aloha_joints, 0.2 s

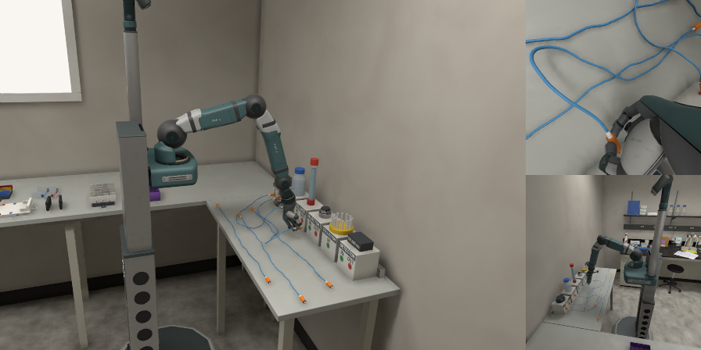R joints 8 65 98 -2 -114, 590 -114 53, 41 -62 -67, 0 74 -67, 2, tips 17 35 106, 20 57 108, 6 45 62. Torso joints 859. Camera -189 -1581 897, 35 87 -34, 93 -36 4
[0.145, 1.133, 1.709, -0.038, -1.987, 0.02, 0.017, 0.035, 0.106, 0.020, 0.057, 0.108, 0.006, 0.045, 0.062, 0.859]

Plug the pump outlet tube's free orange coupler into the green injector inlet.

[0.128, 1.187, 1.598, 0.035, -2.016, 0.00, 0.021, 0.052, 0.096, 0.022, 0.040, 0.096, 0.006, 0.045, 0.062, 0.859]
